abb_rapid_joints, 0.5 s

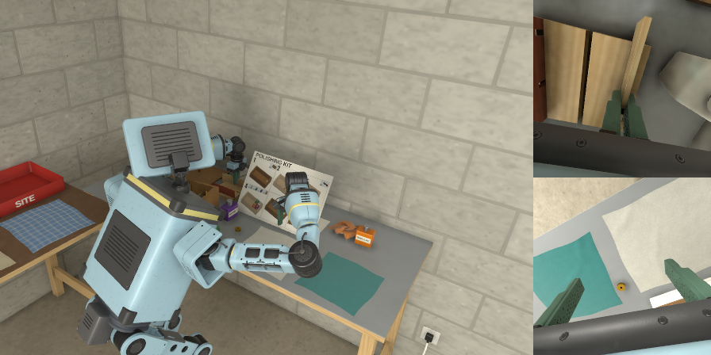R joints 145 66 -81 116 112 -112 55, 411 -329 193, 0 0 -100, 1 100 0, 110. L joints 128 28 -94 52 95 -93 -54, 676 280 47, 0 0 -100, 98 20 0, 6. Torso joints 328. Base. Camera -644 -1161 1137, 64 60 -48, 70 -71 6
T_ROB_R: MoveAbsJ [144.9,65.8,-81.2,115.9,112.1,-111.7,55.4], vmax, fine, tool0;
T_ROB_R: g_MoveTo 110.0;
T_ROB_L: MoveAbsJ [128.3,27.5,-93.7,52.0,94.7,-92.6,-53.8], vmax, fine, tool0;
T_ROB_L: g_MoveTo 5.6;
Set_torso [327.8];
Set_base [0.0,0.0,0.0];

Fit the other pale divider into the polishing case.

T_ROB_L: MoveAbsJ [130.8,27.1,-92.3,51.0,94.9,-96.1,-54.2], vmax, fine, tool0;
T_ROB_L: g_MoveTo 0.1;
Set_base [-0.1,-0.2,0.0];
